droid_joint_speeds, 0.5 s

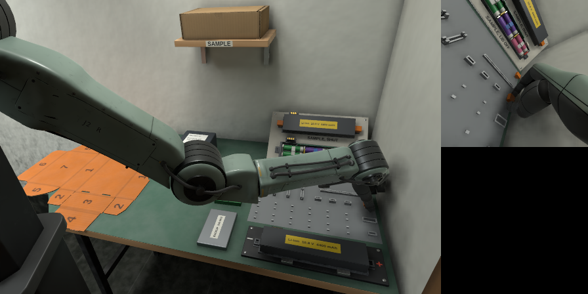R joints 87 40 52 31 -59 -78, 215 -743 21, -9 -35 -93, 92 -40 6, 4, tips 19 39 148, 21 72 150, 8 52 87, -13 48 77. Torso joints 633. Base. Camera -344 -315 578, 86 -4 -51, -9 -99 -6

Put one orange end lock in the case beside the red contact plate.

[0.00, -0.01, 0.16, -0.04, -0.13, 0.08, 1.00, 0.002, 0.005, -0.001, 0.000, 0.000, 0.000, 0.000, 0.001, -0.009, 0.000, 0.001, -0.007, 0.000, 0.000, 0.000, 0.000]
